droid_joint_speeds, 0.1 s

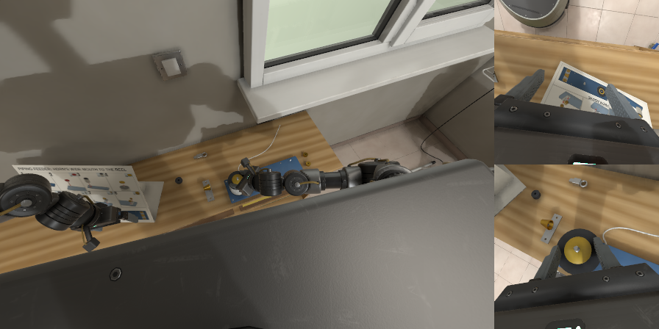R joints 25 31 -82 108 1 -50 -133, 400 -45 129, 49 45 -75, 67 -74 0, 60. L joints 63 66 -103 121 -61 -28 138, 315 401 180, 0 0 -100, 0 100 0, 110. Torso joints 916. Base. Camera 110 -15 850, 43 -11 -90, -24 -97 0

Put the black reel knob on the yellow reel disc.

[0.02, 0.02, 0.02, 0.10, -0.04, -0.09, 0.03, 0.46, 0.00, -0.09, -0.01, 0.07, -0.05, -0.07, -0.01, 0.00, 0.001, 0.000, 0.000, 0.00]
